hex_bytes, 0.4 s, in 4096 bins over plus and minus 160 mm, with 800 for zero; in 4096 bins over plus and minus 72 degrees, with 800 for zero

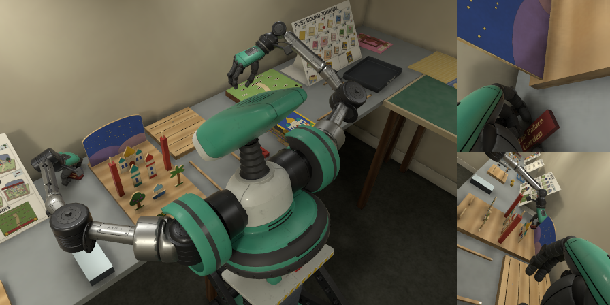R 41 732 1137, -22 97 -11, -87 -25 -43, 35, tips 15 22 124, 24 72 125, 6 72 125, -10 40 66, -21 39 60. L -574 995 937, -22 97 6, -25 1 -97, 21, tips 17 -21 106, 17 -72 107, 7 -43 75, -9 -40 66, -21 -39 59. Base. Camera 992, 0 68 73, 100 0 0

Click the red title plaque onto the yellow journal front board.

800800800800800800A0F800800800800800800800800800800800800800800800804805812800800800F3C80476E80481589B803800800800800800800800800800800800800
